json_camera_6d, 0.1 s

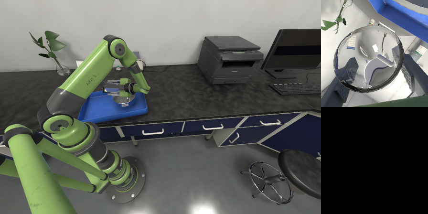R -326 -121 682, -98 -4 20, -3 100 6, 71. Camera 1386, 0 -68 -73
{"arm": {"position": [-0.326, -0.121, 0.682], "rotation": [0.203, -0.047, 0.978, -0.033, 0.998, 0.055], "gripper": 0.071}}

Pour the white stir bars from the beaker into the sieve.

{"arm": {"position": [-0.322, -0.131, 0.677], "rotation": [0.165, 0.011, 0.986, -0.119, 0.993, 0.008], "gripper": 0.061}}
